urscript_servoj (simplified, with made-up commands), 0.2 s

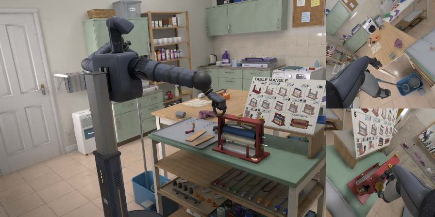R joints 51 74 -69 120 40 -97 116, 439 -431 232, 0 0 -100, 33 -94 1, 12, tips 6 29 123, 17 67 125, 7 45 63, -10 43 56, -22 42 51. L joints 79 84 -41 128 86 -93 42, 411 345 512, 0 1 -100, -100 0 0, 75, tips 15 -2 125, 24 -92 125, 6 -92 126, -10 -40 66, -21 -40 59. Torso joints 902. Base. Camera -815 -1356 701, 63 73 -26, 74 -67 -8
right: servoj([0.8976, 1.2989, -1.2017, 2.0912, 0.6923, -1.6998, 2.0234])
right: rq_move(224)
right: set_thumb([0.006, 0.029, 0.123])
right: set_index([0.017, 0.067, 0.125])
right: set_middle([0.007, 0.045, 0.063])
right: set_ring([-0.010, 0.043, 0.056])
right: set_little([-0.022, 0.042, 0.051])
left: servoj([1.3736, 1.4599, -0.7225, 2.2330, 1.5075, -1.6308, 0.7284])
left: rq_move(55)
left: set_thumb([0.015, -0.002, 0.125])
left: set_index([0.024, -0.092, 0.125])
left: set_middle([0.006, -0.092, 0.126])
left: set_ring([-0.010, -0.040, 0.066])
left: set_little([-0.021, -0.040, 0.059])
set_torso([0.902])
set_base([0.000, 0.000, 0.0000])

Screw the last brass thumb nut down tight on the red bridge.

right: servoj([0.8989, 1.2976, -1.2003, 2.0853, 0.6998, -1.7048, 2.0197])
right: rq_move(215)
right: set_thumb([0.007, 0.027, 0.122])
right: set_index([0.017, 0.070, 0.125])
right: set_ring([-0.010, 0.043, 0.055])
right: set_little([-0.021, 0.042, 0.051])
left: servoj([1.3734, 1.4578, -0.7230, 2.2322, 1.5057, -1.6317, 0.7288])
set_base([0.000, 0.000, 0.0003])
